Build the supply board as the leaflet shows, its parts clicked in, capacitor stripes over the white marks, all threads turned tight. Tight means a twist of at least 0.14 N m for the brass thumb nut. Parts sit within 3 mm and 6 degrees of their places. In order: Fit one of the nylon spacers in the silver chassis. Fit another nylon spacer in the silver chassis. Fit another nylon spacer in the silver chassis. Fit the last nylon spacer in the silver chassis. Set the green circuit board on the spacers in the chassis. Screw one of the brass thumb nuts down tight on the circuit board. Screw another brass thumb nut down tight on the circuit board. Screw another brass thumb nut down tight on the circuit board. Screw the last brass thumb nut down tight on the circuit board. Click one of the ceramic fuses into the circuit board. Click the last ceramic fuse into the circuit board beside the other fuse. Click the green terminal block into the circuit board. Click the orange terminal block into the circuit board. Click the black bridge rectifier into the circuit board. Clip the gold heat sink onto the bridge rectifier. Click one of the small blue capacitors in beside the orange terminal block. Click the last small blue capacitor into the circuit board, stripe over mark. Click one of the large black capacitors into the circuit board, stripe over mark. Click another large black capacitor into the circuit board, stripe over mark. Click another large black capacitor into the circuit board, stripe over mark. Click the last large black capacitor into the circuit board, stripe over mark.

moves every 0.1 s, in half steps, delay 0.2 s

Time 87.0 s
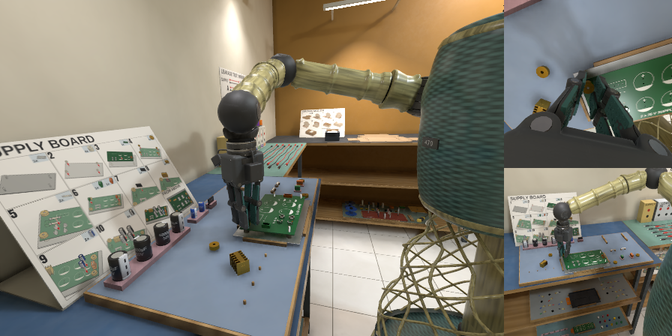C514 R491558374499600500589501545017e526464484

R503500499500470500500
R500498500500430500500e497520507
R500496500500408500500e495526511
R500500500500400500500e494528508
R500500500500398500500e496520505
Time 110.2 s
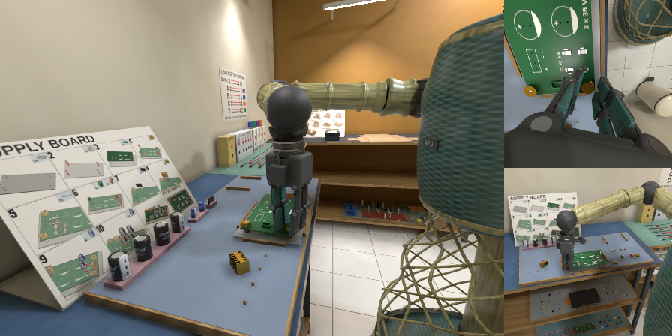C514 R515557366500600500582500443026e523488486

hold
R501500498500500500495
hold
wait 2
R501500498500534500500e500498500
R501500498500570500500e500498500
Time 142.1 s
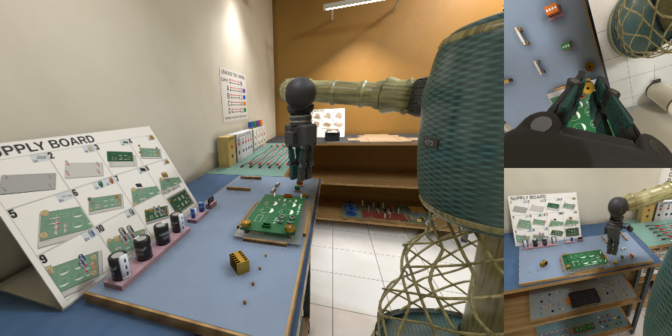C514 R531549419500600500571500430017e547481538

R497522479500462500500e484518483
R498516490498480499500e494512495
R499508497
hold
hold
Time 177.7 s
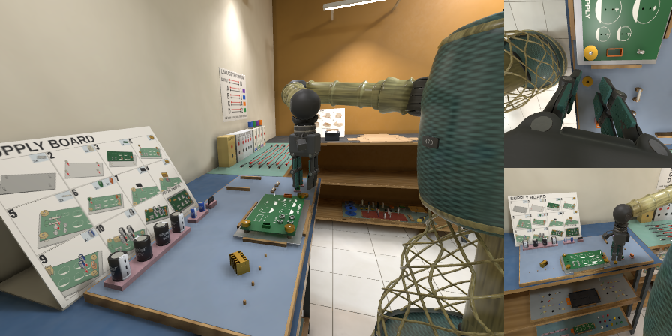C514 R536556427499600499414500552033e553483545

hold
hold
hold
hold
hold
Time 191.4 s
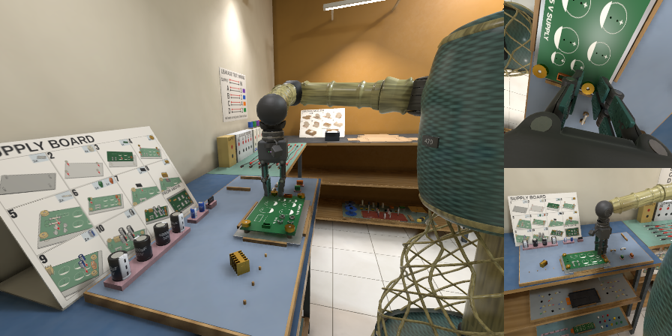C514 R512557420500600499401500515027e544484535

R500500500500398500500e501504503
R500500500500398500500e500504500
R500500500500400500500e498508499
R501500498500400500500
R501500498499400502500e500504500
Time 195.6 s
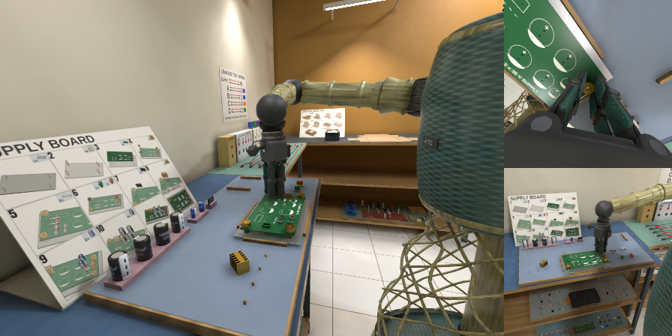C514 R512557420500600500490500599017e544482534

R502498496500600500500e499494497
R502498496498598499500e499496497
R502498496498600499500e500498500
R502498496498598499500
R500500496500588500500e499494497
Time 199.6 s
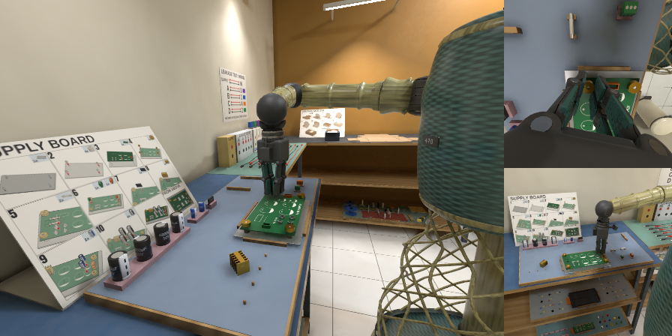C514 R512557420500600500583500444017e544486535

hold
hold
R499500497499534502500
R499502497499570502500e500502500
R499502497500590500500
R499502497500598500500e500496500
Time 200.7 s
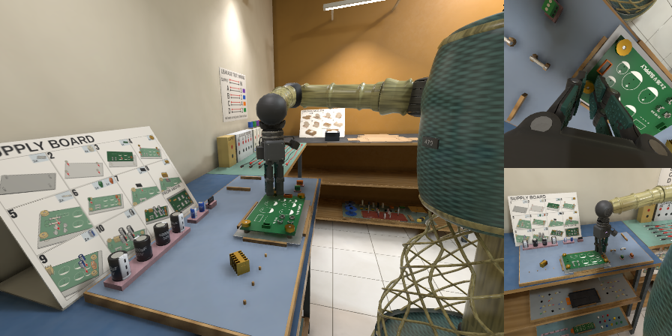C514 R512557420500600500497500400017e544486535

R499500497499604502500e501502503
R499500497500604500500
R499500497500606500500e500494500
R499500497500604500500e500502500
R499500497500602500500e500498500
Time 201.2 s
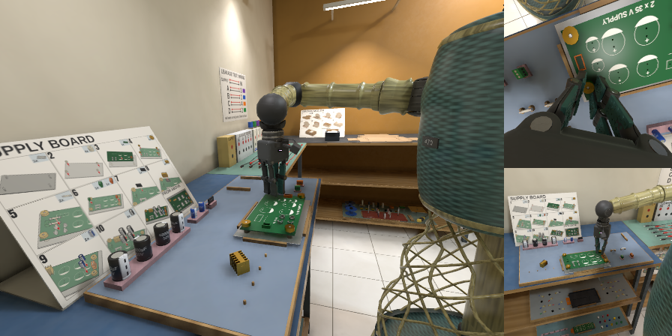C514 R512557420500600500411500455017e544484535

R499500497499600502500e500496500
R501500498499600502500
R501500498500600500500e500496500
R501500498500600500500
R501500498500600500500e500498500
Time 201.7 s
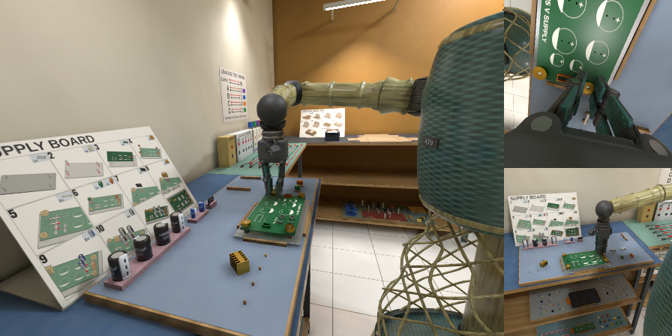C514 R512557420499600500412500547017e544483535

R501500498498602499500
R501500498498602499500e500500500
R502500496500602500500
R502500496500602500500e499496497
R502500496500600500500
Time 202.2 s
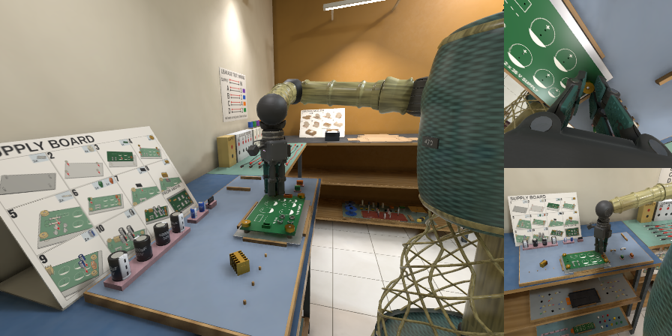C514 R512557420499600499489500599017e544481534

R502500496498598499500e500500500
R502500496498598499500
R502500496498602499500e500500500
R502500496500598500500
R502500496498586499500e501496498
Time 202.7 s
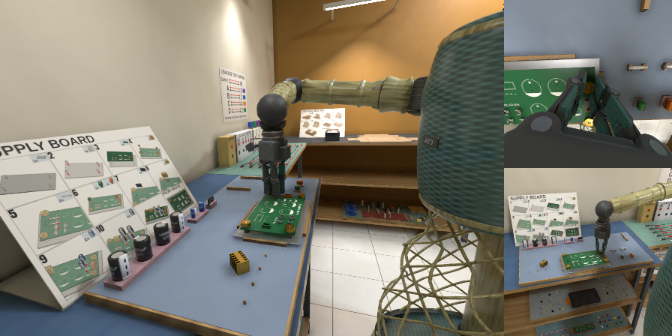C514 R512557420499600500575501566017e544480534

R502500496498554499510
R502500496500494500500e499508502
R502500496500442500500e499508502
R500500500500414500500
R499500502500404500500e501506503
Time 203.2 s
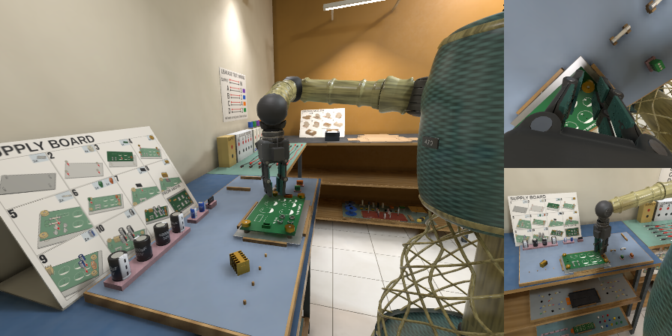C514 R512557419499600500594501534027e544480534

R500500500500400500500e500514504
R500500500500400500500
R500500500500400500500e501504503
R500500500500400500500e501508503
R500500500500400500500e501506503
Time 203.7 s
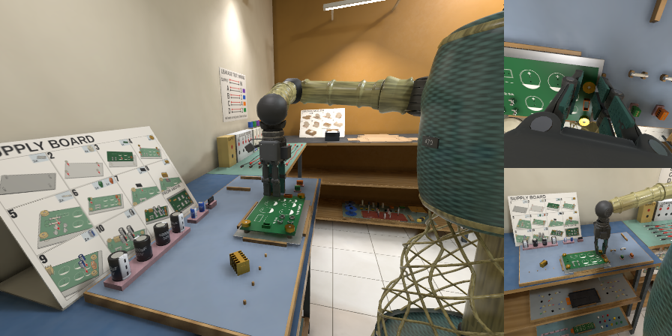C514 R512557419500600499529501596027e544482534

R500500500500400500500e499508502
R502500501502398501500e499508502
R500500500500398500500e500502500
R500500500500400500500e500506500
R498500499499400502500e500506500
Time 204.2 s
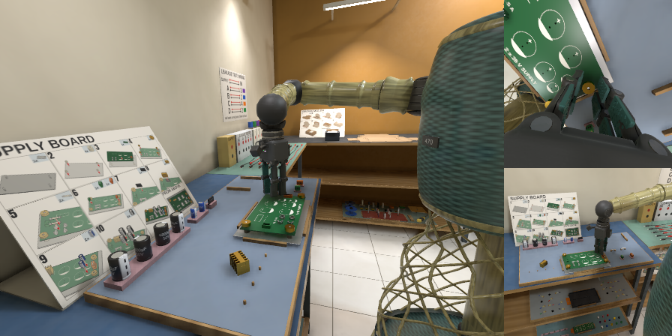C514 R512557420500600499446500584027e544483535

R500498500499398502500e500506500
R500498500502400501500
R500500500502400501500e500502500
R499500497500400500500e500508500
R500500500500400500500e501506503
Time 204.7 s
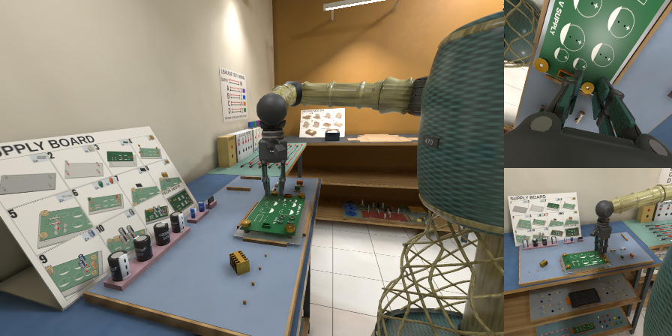C514 R512557420500600500400500503027e544484535

R500500500500400500500e499508502
R501500498500400500500
R500502500500400500500e500504500
R500500500500400500500e500508500
R500500500500400500500e500504500
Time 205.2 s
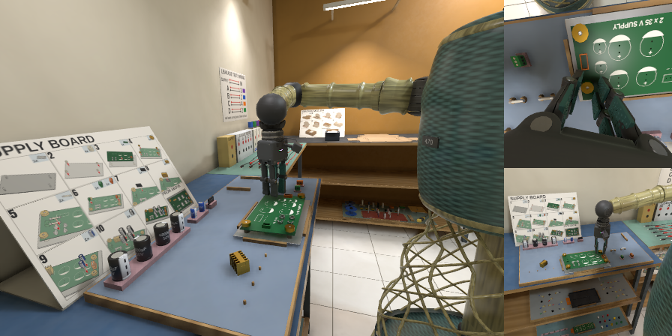C514 R511557420500600499449499414027e544486535

R499498497499400502500e500500500
R501498498499400502500e500506500
R500500500500400500500e500504500
R500500500500402500486e500504500
R501500498500420500500
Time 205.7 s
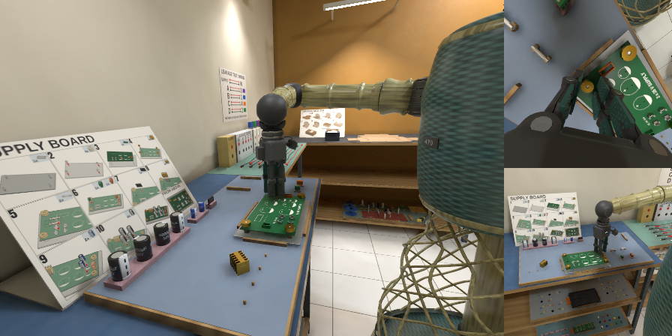C514 R511557420499600499541500409027e544487535

R501500498500442500500e500500500
R499500497500468500500
R499500497
hold
hold
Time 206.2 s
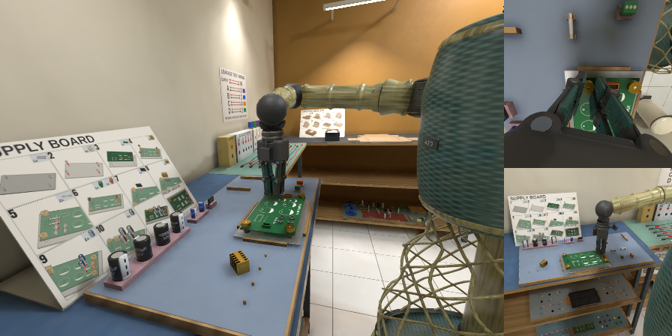C514 R512557420500600500583500444018e544487535

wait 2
R499500497499534502500e500502500
R499500497499570502500e500500500
R499500497500590500500e498502499
R499500497500600500500
R499500497500604500500e500496500
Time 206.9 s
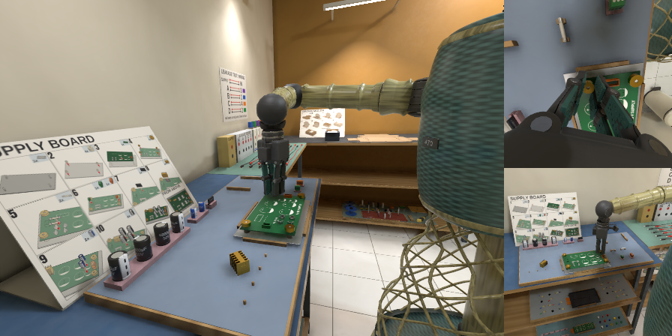C514 R512557420500600499561500420017e544487535

R499500497500606500500e500500500
R499500497500604500500e500498500
R499500497500604500500e500496500
R499500497500604500500e500496500
R499500497500604500500e500494500
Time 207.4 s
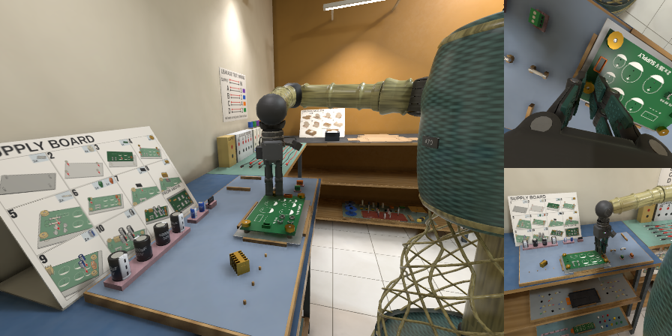C514 R512557420500600500468500405017e544486535

R499500497500606500500e500496500
R499500497500604500500e500496500
R499500497500602500500e500494500
R499500497500602500500e500494500
R499500497500602500500e500496500
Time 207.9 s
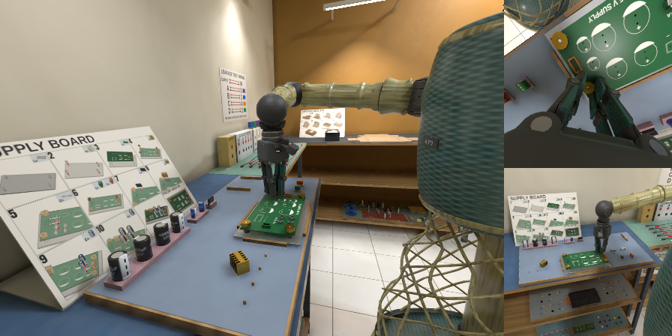C514 R512557420500600499407500464017e544485535

R501500498500600500500e500498500
R501500498500600500500e500496500
R501500498500600500500e499496497
R501500498500600500500e499496497
R501500498500600500500e499496497
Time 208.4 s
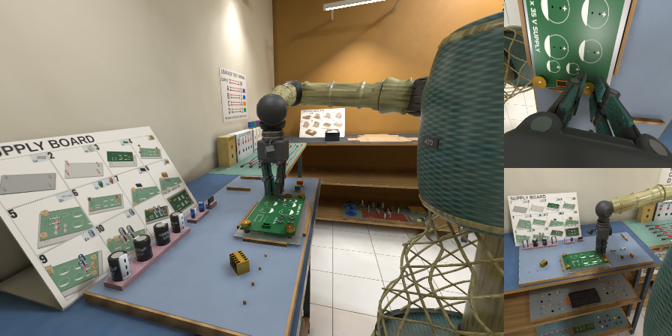C514 R512557420500600500422500563017e544484535

R501500498500602500500e499496497
R502500496500602500500
R502500496500602500500e499494497
R502500496500600500500
R502500496498600499500e502494501
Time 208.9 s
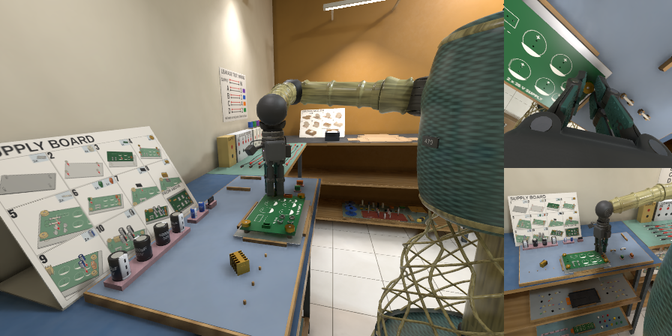C514 R512557420500600500507500600017e544482534

R502500496498600499500e500502500
R502500496500600500500e498502499
R502500496500598500500
R500500496499588502500e502492501
R500500496497552501510
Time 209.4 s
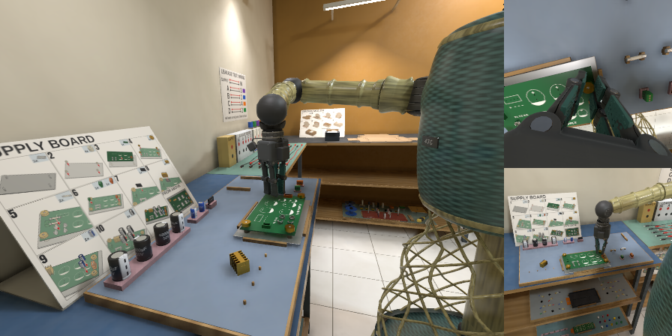C514 R512557420500600500586500551017e544480534

R502500496498494499500
R501500498500444500500e499508502
R500500500500414500500
R499500502500402500500e501506503
R500500500500400500500e502508505
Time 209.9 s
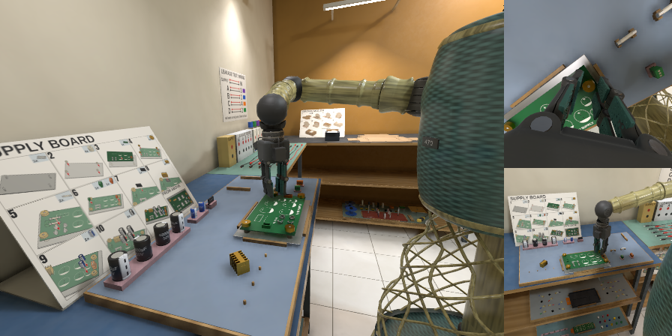C514 R512557419500600500587500549028e544480534

R502500501500400500500e501508503
R499500502500400500500e499510502
R500500500500400500500
R501500498499400502500e500506500
R501500498499400502500
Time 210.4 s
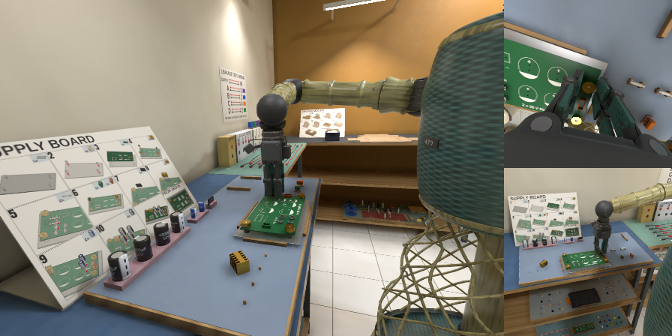C514 R512557420500600499510501599028e544482534

R501500503502400501500e500506500
R501500503502398501500e500506500
R500500500500398500500e500508500
R498500499500398500500e498508499
R500500500500400500500
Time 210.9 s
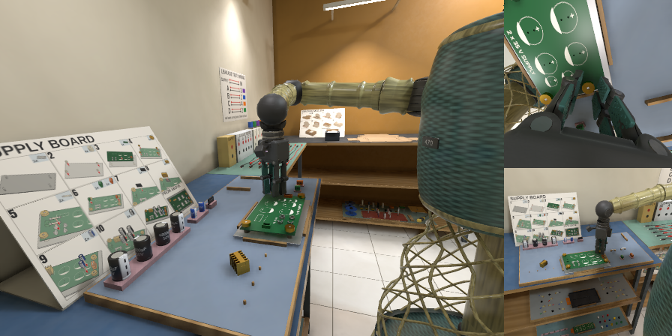C514 R512557420500600499424500565028e544484535

R501500498502400501500e498504499
R501498498502400501500
R498500499500400500500e500504500
R498500499500400500500e501508503
R500500500500400500500e501506503
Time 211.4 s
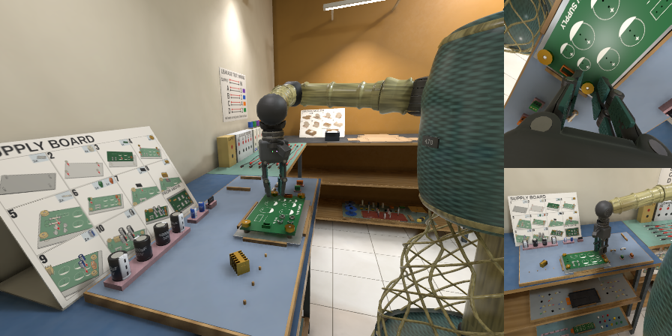C514 R512557420500600500401500484028e544484535

R500500500500398500500e501504503
R501500498500398500500e499508502
R501500498500400500500
R500500500499400502500e502500501
R500500500499400502500e503506504
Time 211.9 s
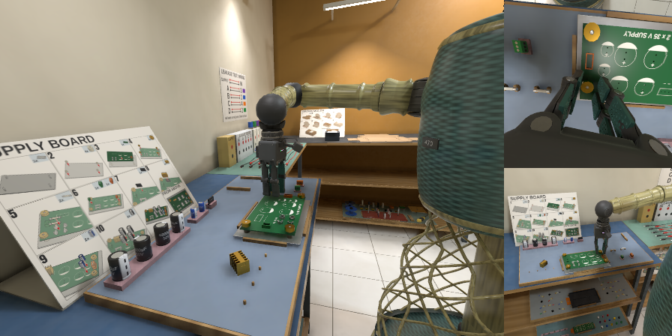C514 R511557420500600500467500406028e544486535

R500498500500400500500e500506500
R501498498500400500500e498506499
R501500498500402500481
R500500500500422500500e500502500
R501500498500444500500
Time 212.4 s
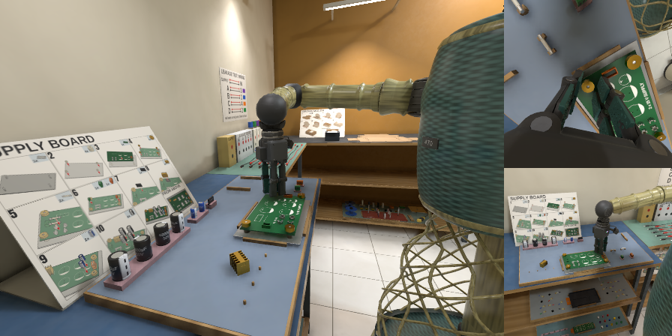C514 R511557420500600499558500419028e544486535

R500500500500470500500
R500500500500490500500
hold
hold
hold
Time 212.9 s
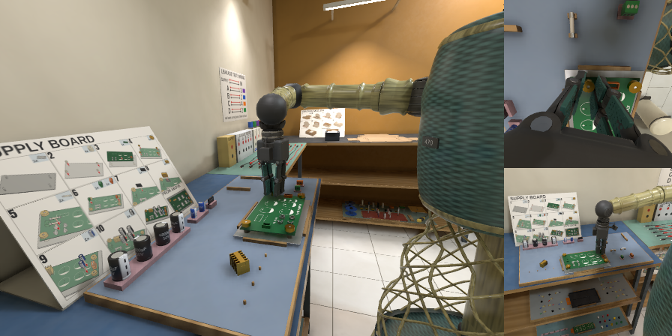C514 R511557420500600499583500444019e544487535

hold
R500500500500534500500e500504500
R500500500500568500500e500504500
R500500500500586500500e500500500
R501500498500596500500e500496500
R501500498500598500500e500496500
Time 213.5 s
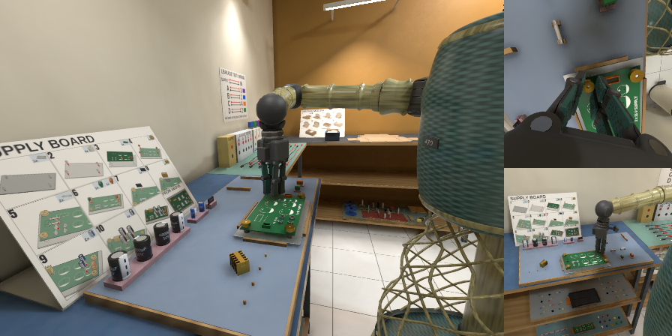C514 R511557420500600499552500415019e544487535

R501500498500600500500e500496500
R501500498500600500500e500496500
R501500498500600500500e500496500
R502500496500600500500e500494500
R502500496500600500500e500494500
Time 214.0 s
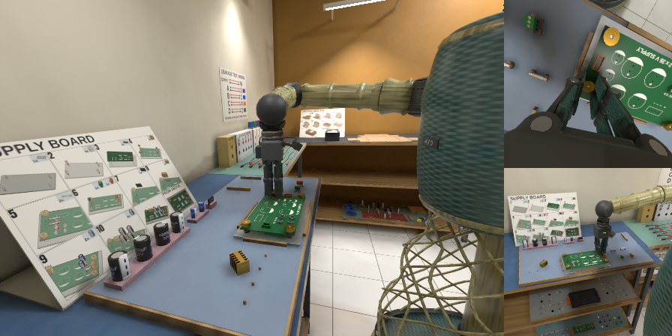C514 R511557420499600500460499408019e544486535

R502500496500600500500e498500499
R502500496498600499500
R500500496498600499500e500498500
R500500496500600500500
R500500496500600500500e499496497
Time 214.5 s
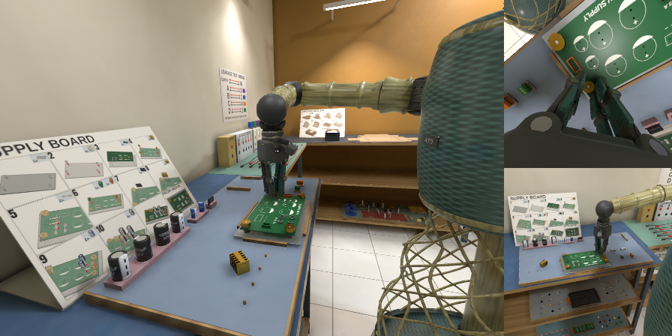C514 R512557420500600500402500480019e544485535

R500500496500600500500e500498500
R500500496498600499500e499502497
R498500495497600501500
R498500495499600502500e499494497
R498500495500602500500e498502499
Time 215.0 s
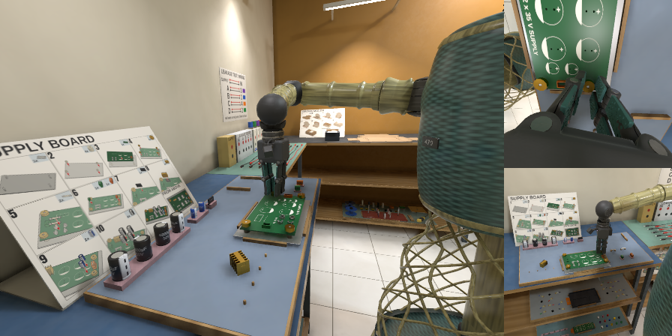C514 R512557420500600500427500569019e544483535

R498500495500600500500
R498500495499600502500e500494500
R498500495499596502500
R497500496497574501500e502496501
R499500497498554499500
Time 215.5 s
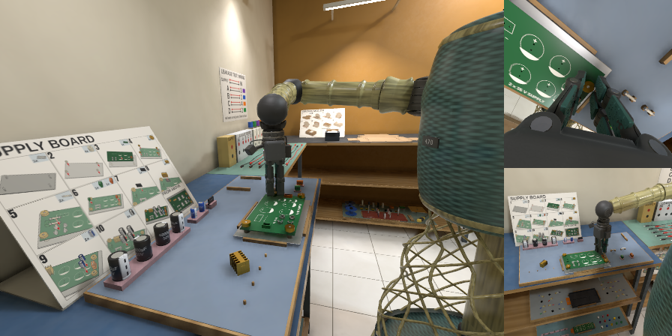C514 R512557420500600500514500599019e544481534

R500500496500544500500e498504499
R500500496500538500500
R500500496499530502500
R500500496499520502500
R502500496498514499500
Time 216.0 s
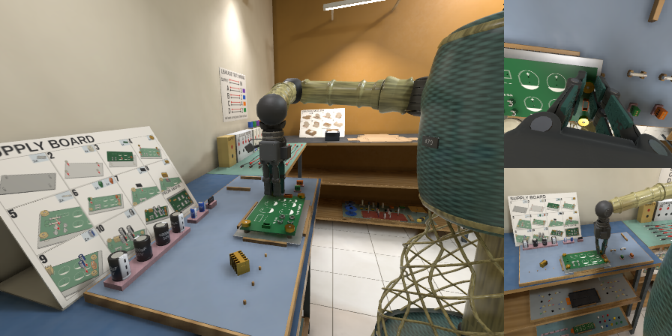C514 R512557420500600500550500586017e544481534

R502500496498512499500
R502500496498514499500e500506500
R502500496500516500500
R502500496500524500500
R502500496498534499500e500502500
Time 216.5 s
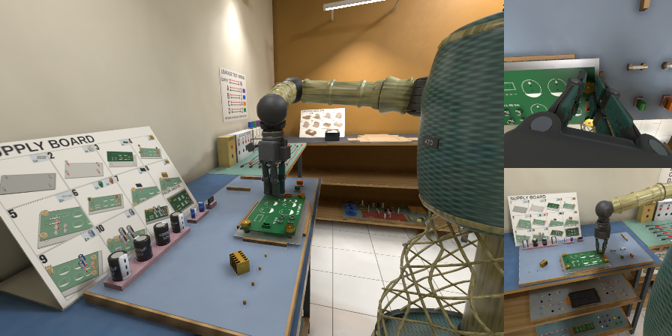C514 R512557420499600500563500577017e544481534

R500500496498530499500
R502500496500518500500
R502500496500514500500
R502500496500514500500
R502500496499512502500
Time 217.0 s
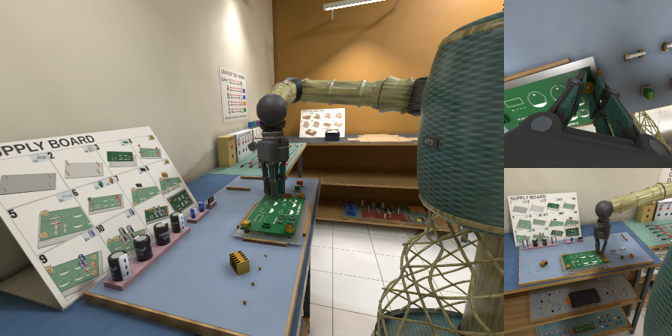C514 R512557420500600500579500561017e544480534

R502500496499514502500e500504500
R500500496500524500500
R500500496498534499500
R500500496498540499500e500502500
R500500496499540502500
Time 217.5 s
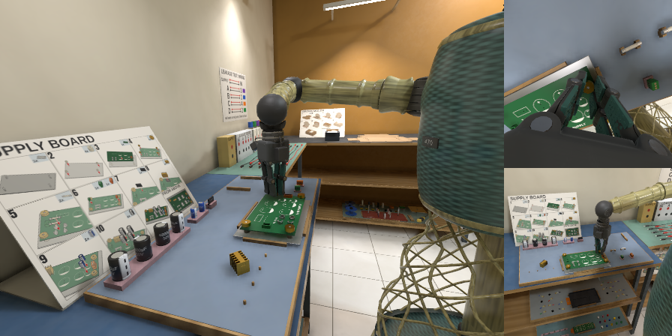C514 R512557420500600500590500543017e544480534

R500500496499530502500
R500500500501488498500e500502500
hold
hold
hold
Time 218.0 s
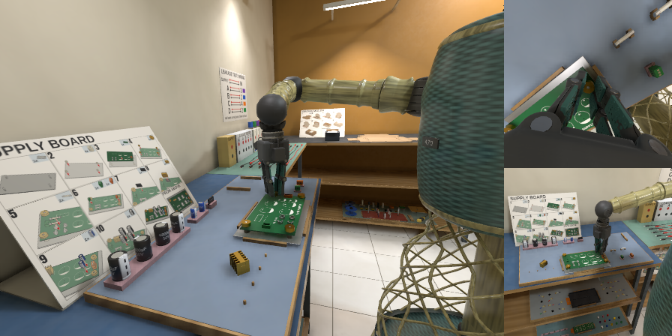C514 R512557420500600500594500533018e544480534

hold
R501498498500500500510
R500496500500500500508
hold
hold
hold
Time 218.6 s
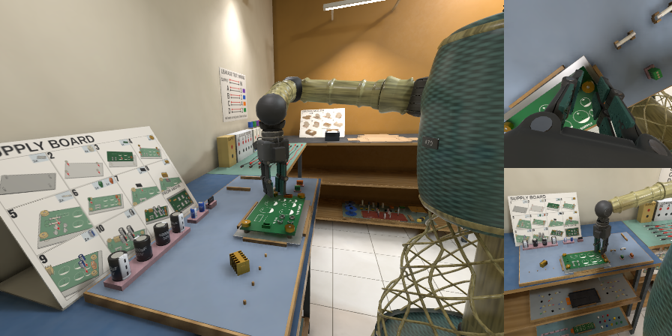C514 R512557420500600500594500535025e544480534

hold
R501500498
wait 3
R499486502497492501500
R500474504496478503492
R500474513493450506500e521500530
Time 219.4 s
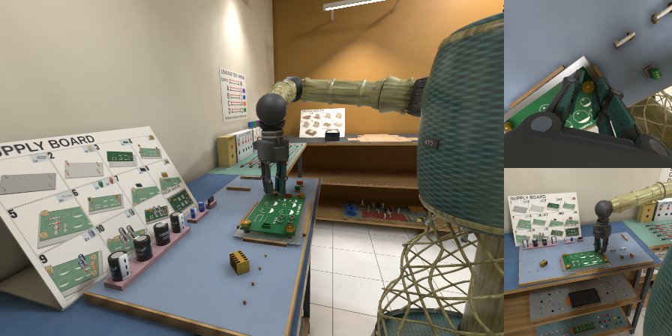C514 R511556420500600499593500537025e545479534

R500482522488424507500e531520546
R500488529487412509500e539522554
R500494529488410512500e539522549
R501494525490410517500e539520545
R501496525491412520500e539520543
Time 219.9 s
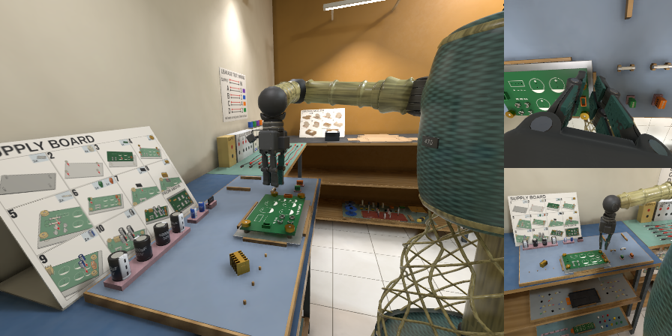C514 R511551426496599488548512587017e553483546

R501500525491412520500e541520544
R501502527492412523500e546524548
R499500526492414525500e544526543
R500502524493416528500e545522541
R500504524493418530500e548522543
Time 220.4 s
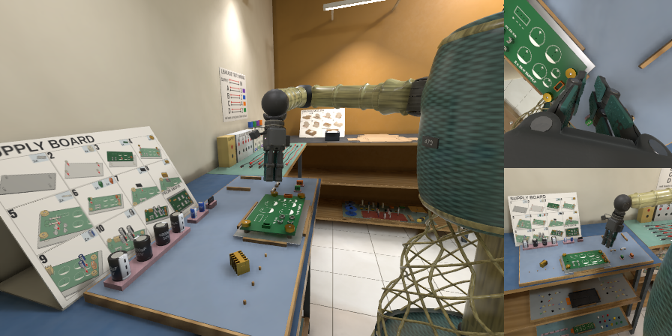C514 R512551433491596474464521591017e565489558

R501508525494420531500e547524540
R501510527495424533500e547520536
R500512520497438530500e539520530
R501512512499454521500e525520518
R500512504498472513500e514512509
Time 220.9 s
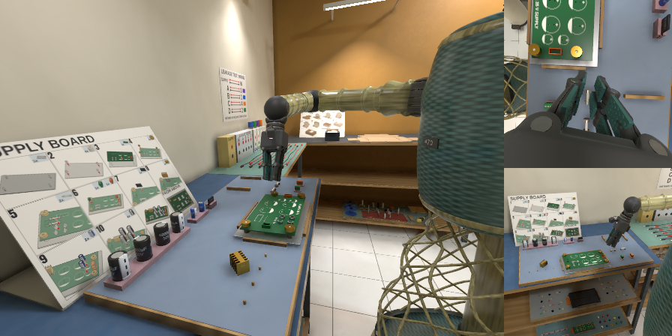C514 R512553440486591461410504543017e577494568

R499510502
R500504500
hold
hold
hold
hold
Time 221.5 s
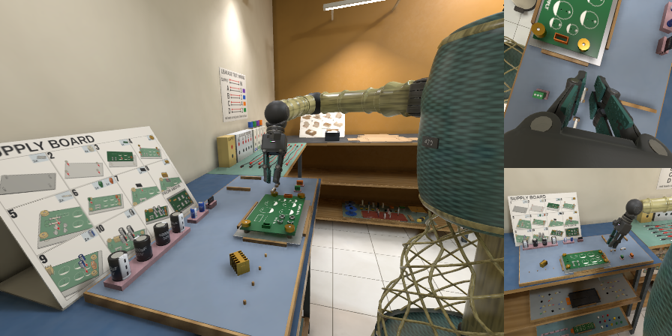C514 R511555441486590459405500531017e579496569

R501512498
R502522496
R501526498
R500524500
R500514500
R501506498
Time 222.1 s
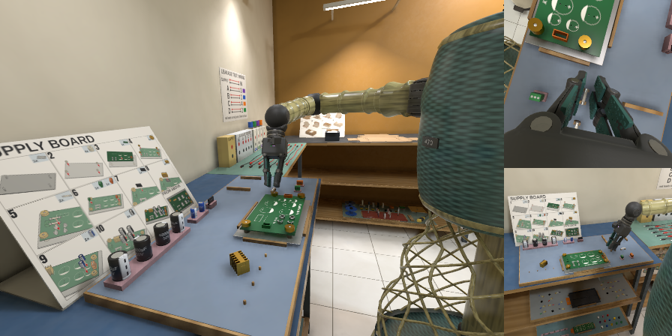C514 R512560441486590459405500531017e578498569

hold
hold
R500500500500500500483
hold
hold
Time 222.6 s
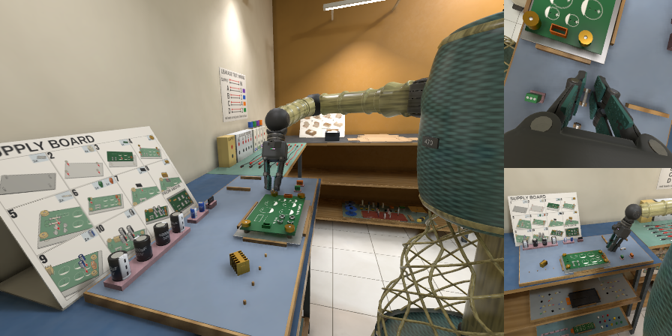C514 R512561441486590459405500531017e578498569

hold
hold
hold
R500480496
R501460485503500499500e486488491
R500450453505500498500
